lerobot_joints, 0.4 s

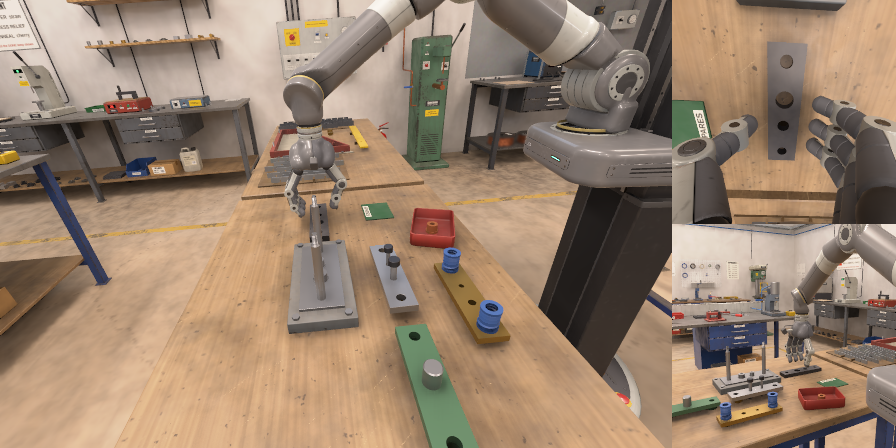R joints -7 50 -3 75 -15 64 -22, 724 58 914, 0 0 -100, 99 14 0, 64, tips 0 -45 176, 30 42 178, 0 42 178, -30 42 178. Torso joints 784. Camera 591 803 1261, 10 -87 -48, -99 -8 -7
{"j1.pos": -6.6, "j2.pos": 50.3, "j3.pos": -2.7, "j4.pos": 75.2, "j5.pos": -14.7, "j6.pos": 63.8, "j7.pos": -22.2, "grip.pos": 42, "thumb_x.pos": 0.0, "thumb_y.pos": -45.4, "thumb_z.pos": 175.9, "index_x.pos": 30.3, "index_y.pos": 42.4, "index_z.pos": 178.3, "middle_x.pos": 0.0, "middle_y.pos": 42.1, "middle_z.pos": 178.0, "ring_x.pos": -30.3, "ring_y.pos": 42.4, "ring_z.pos": 178.2, "t1.pos": 783.8}

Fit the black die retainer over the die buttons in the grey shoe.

{"j1.pos": -6.5, "j2.pos": 51.1, "j3.pos": -2.5, "j4.pos": 75.0, "j5.pos": -14.5, "j6.pos": 63.1, "j7.pos": -22.3, "grip.pos": 42, "thumb_x.pos": 0.0, "thumb_y.pos": -45.5, "thumb_z.pos": 175.9, "index_x.pos": 30.3, "index_y.pos": 42.4, "index_z.pos": 178.3, "middle_x.pos": 0.0, "middle_y.pos": 41.5, "middle_z.pos": 178.0, "ring_x.pos": -30.3, "ring_y.pos": 42.4, "ring_z.pos": 178.3, "t1.pos": 783.7}
